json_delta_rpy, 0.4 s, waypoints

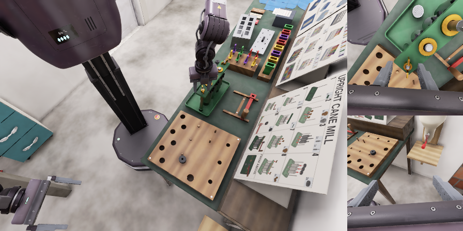R 461 -283 213, 47 67 -57, 82 -57 0, 110. L 303 342 164, 1 0 -100, 47 88 0, 49. Base. Camera 680 18 766, -47 20 -86, 53 84 -9

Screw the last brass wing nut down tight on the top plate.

{"right": {"position": {"x": 0.5, "y": -0.3, "z": -0.4}}, "left": {"position": {"x": 14.4, "y": -33.8, "z": 4.4}, "rotation": {"roll": 0.2, "pitch": 0.3, "yaw": 10.0}}, "base": {"forward": 0.1, "left": 0.2, "turn_left": 0.0}}
